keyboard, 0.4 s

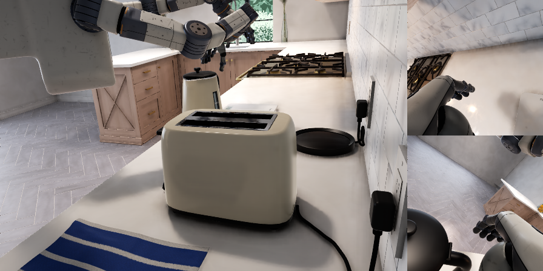R 22 161 1208, -19 97 17, -68 -26 69, 75, tips 15 2 124, 21 91 125, 4 91 125, -12 93 122, -27 94 107. L 143 105 1354, 3 100 0, -91 3 -40, 96, tips 15 12 123, 21 -106 124, 4 -106 125, -13 -107 122, -28 -104 102. Camera 383, -3 34 94, 100 8 0

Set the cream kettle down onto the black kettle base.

R> x1 L> r1
